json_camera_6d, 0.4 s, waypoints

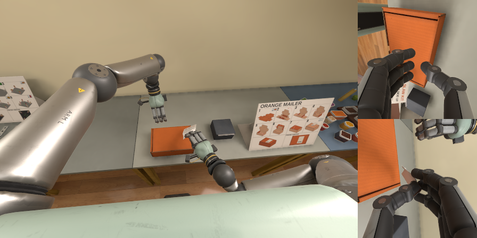R 59 82 643, -45 -53 72, -2 -80 -60, 0, tips 0 -5 142, 23 0 145, 0 7 147, -23 -1 143. L -98 -2 729, 15 85 50, -9 -49 87, 10, tips 0 15 145, 23 -13 147, 0 -13 147, -23 -13 146. Base. Head -5 54. Camera 763, 0 -58 -81
{"right": {"position": [0.059, 0.082, 0.643], "rotation": [-0.895, 0.284, -0.344, -0.023, -0.800, -0.600], "gripper": 0.000, "thumb": [0.000, -0.005, 0.142], "index": [0.023, 0.000, 0.145], "middle": [0.000, 0.007, 0.147], "ring": [-0.023, -0.001, 0.143]}, "left": {"position": [-0.098, -0.002, 0.729], "rotation": [-0.984, 0.177, 0.000, -0.088, -0.490, 0.867], "gripper": 0.010, "thumb": [0.000, 0.015, 0.145], "index": [0.023, -0.013, 0.147], "middle": [0.000, -0.013, 0.147], "ring": [-0.023, -0.013, 0.146]}, "base": [0.000, 0.000, 0.000], "head": [-0.080, 0.948]}

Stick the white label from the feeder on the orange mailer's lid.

{"right": {"position": [-0.004, 0.087, 0.655], "rotation": [-0.896, 0.283, -0.343, -0.023, -0.801, -0.598], "gripper": 0.000, "thumb": [0.000, 0.005, 0.137], "index": [0.023, -0.004, 0.143], "middle": [0.000, -0.015, 0.135], "ring": [-0.023, -0.002, 0.142]}, "left": {"position": [-0.098, -0.001, 0.729], "rotation": [-0.984, 0.176, -0.001, -0.088, -0.490, 0.867], "gripper": 0.010, "thumb": [0.000, 0.015, 0.145], "index": [0.023, -0.013, 0.147], "middle": [0.000, -0.013, 0.146], "ring": [-0.023, -0.013, 0.147]}, "base": [0.000, 0.000, 0.000], "head": [-0.081, 0.948]}
